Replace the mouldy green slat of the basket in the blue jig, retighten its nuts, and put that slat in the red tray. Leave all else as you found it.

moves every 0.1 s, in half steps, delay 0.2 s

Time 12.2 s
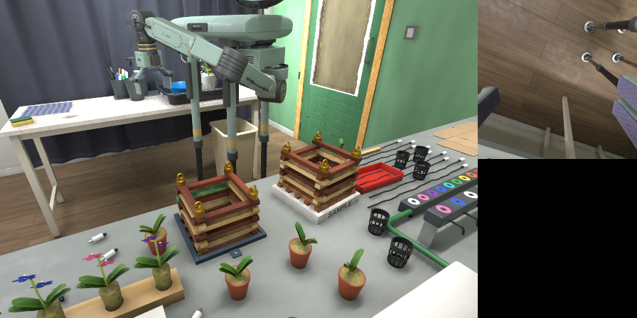C528 R418563513500600500563500578120e495535480

hold
B500499499
B501495496
B501490493
B502484489
B502479485
B503474481
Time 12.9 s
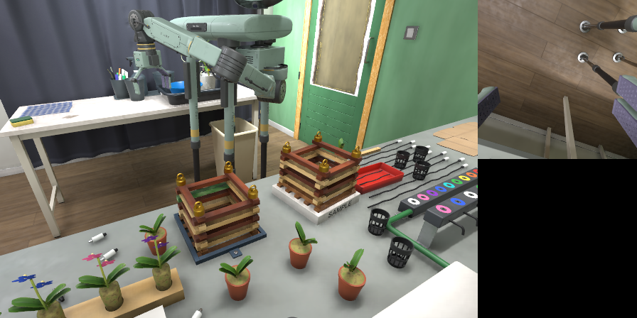C528 R417563513500600500563500578120e493535478

B503471479
B503467476
B503463473
B504460471
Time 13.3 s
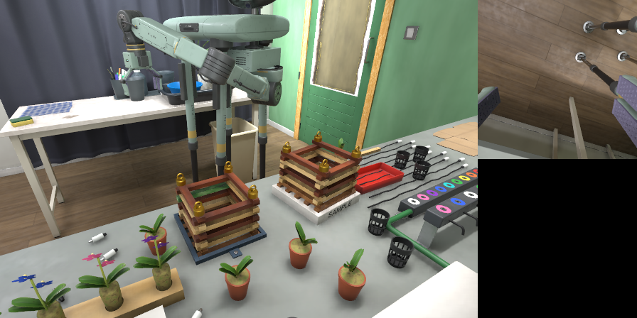C528 R407563508500600500567500574120e482535470

B504457470
B504455468
B504454467
B504454467
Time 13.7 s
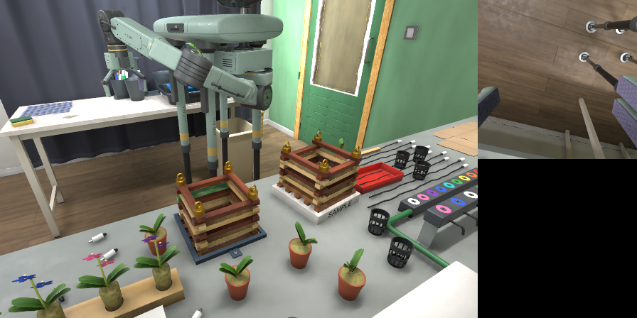C528 R392563502500600500573500568120e464535458

B504455467
B504454467
B504456468
B504458470
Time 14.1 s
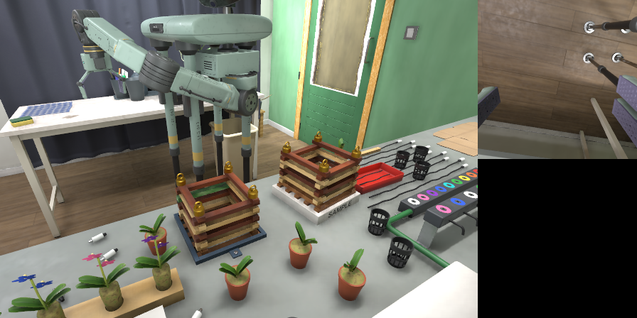C528 R374563496500600500579500561120e441535446

B503460471
B503463473
B503467476
B503471479
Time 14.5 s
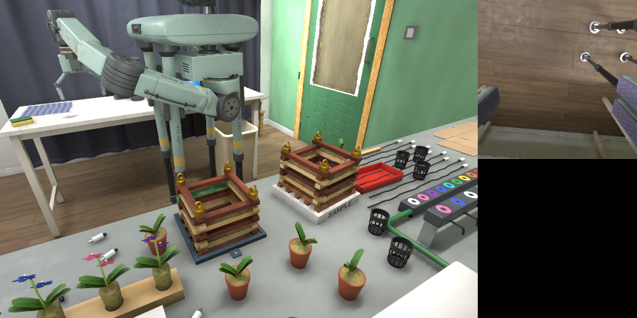C528 R356563493500600500584500554120e419535437

B503476483
B502480486
B501486490
B501490493
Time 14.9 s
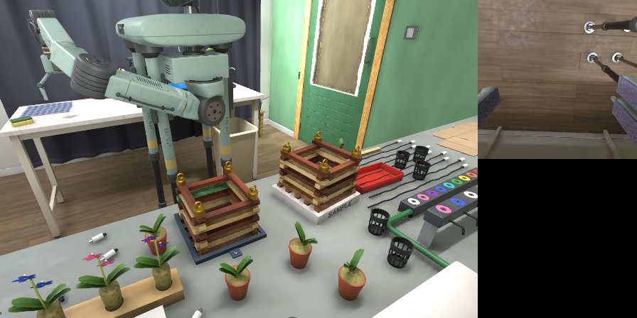C528 R344563491500600500587500549120e403535431

hold
hold
hold
hold
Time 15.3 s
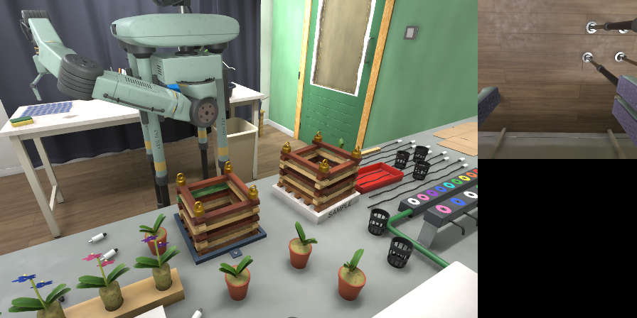C528 R339563491500600500588500547120e397535430

hold
R514500473
R530498444
R549496410
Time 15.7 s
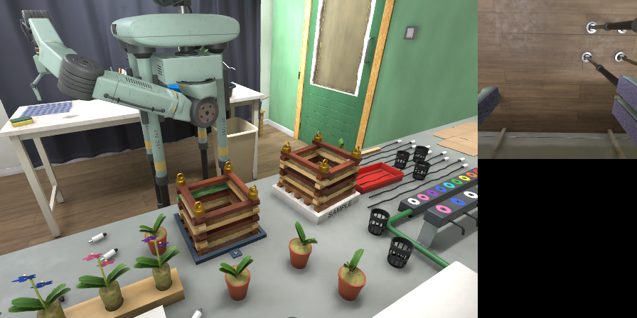C528 R340563491500600500588500547120e398535430

R564496395
R578496392e600492416
R586496393e610492421
R593494399e611502429
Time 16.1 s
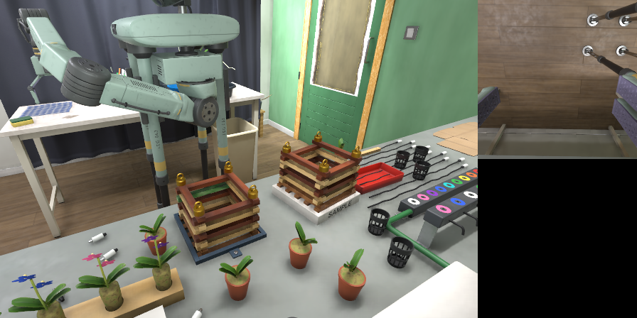C528 R349563475499600500588501547120e408536417

R599496402e626494440
R603496410e631494450
R612494413e641492461
R614496419e642500471
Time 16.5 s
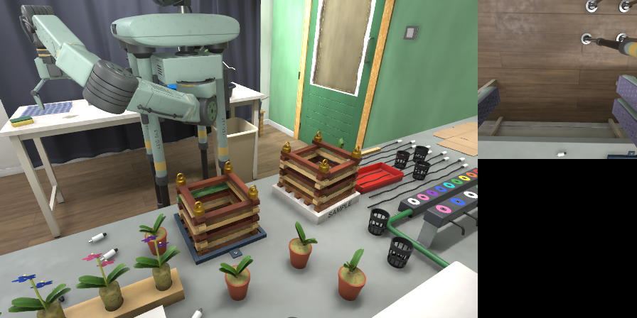C528 R367562454499600500588501547120e432536401

R617496427e647498487
R619496433e650500499
R623496434e658498514
R624496440e661492534
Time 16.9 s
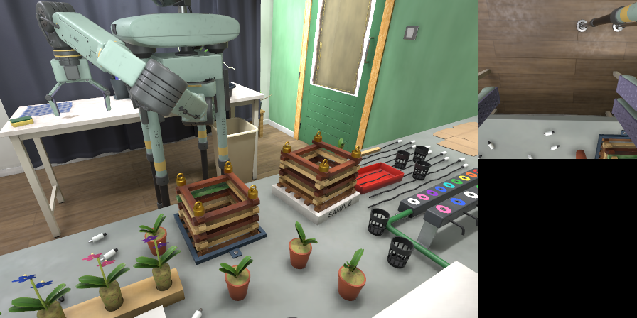C528 R390561438499600500588501547120e462535395

R628496444e665492554
R630496448e658496568
R631496450e649504581
R633496454e644500601
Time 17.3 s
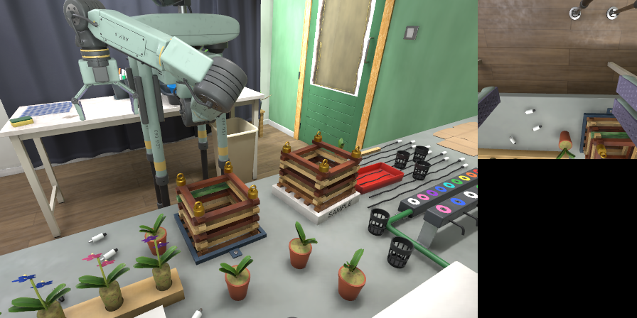C528 R415560425499600500588501547120e495535401

R633498458e634490626
R635496462e620494633
R632496464e594494633
R626496466e573500623
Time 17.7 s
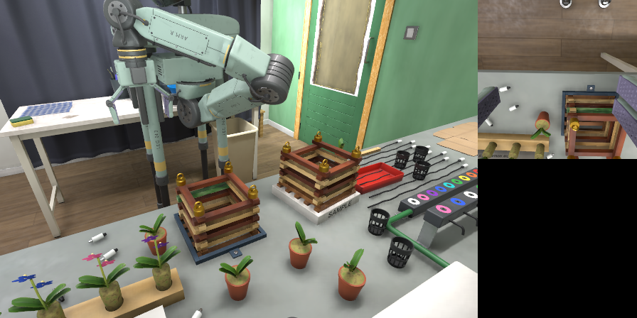C528 R439560417499600500588501547120e525535421

R612498473e553496612
R587498481e533492590
R557498486e517484567
R529498492e505486536
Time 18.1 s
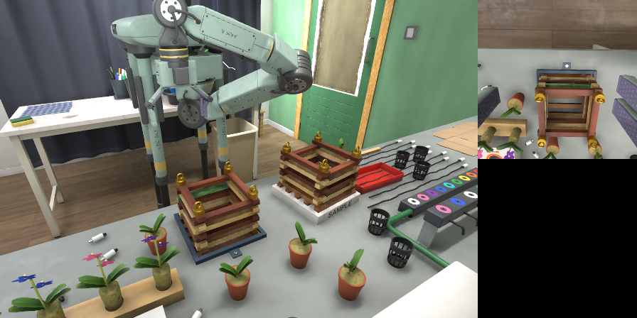C528 R465559410499600500588501547120e541536446

hold
hold
hold
R488520479500524500460
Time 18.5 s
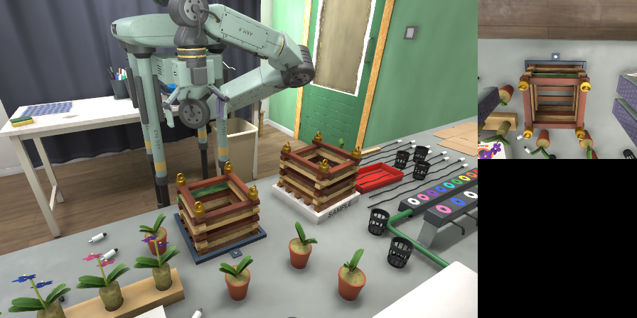C528 R475559408500600500588500547120e544534455

R477542456500552500460e492520448
R463566433500586500460e484528427
R458576425498604500460e480526427
R461586431498600500460e483536431
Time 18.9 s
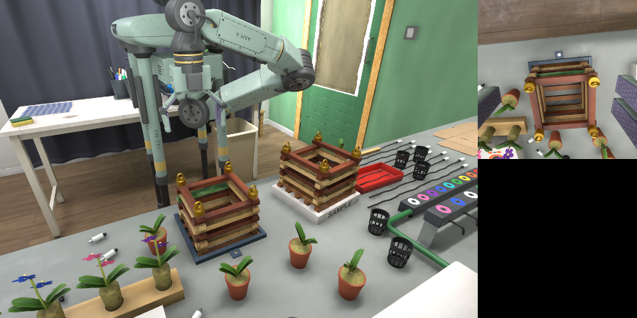C528 R473563404500600500595500531115e543536449

R472584448498574500460e489522461
R486576473498542500460e499518484
R495560490498516500460e506514500
R500534500498502500464
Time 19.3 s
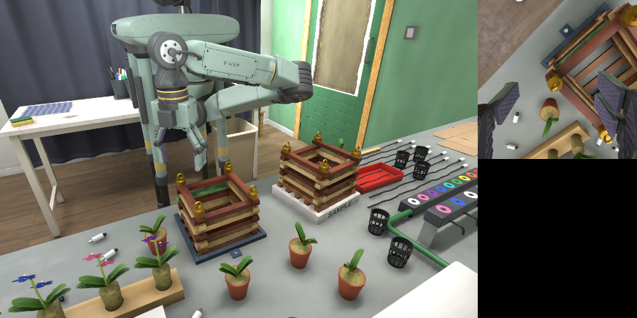C528 R466579391500600501595500468081e539542436

R500512500
hold
hold
R498498500
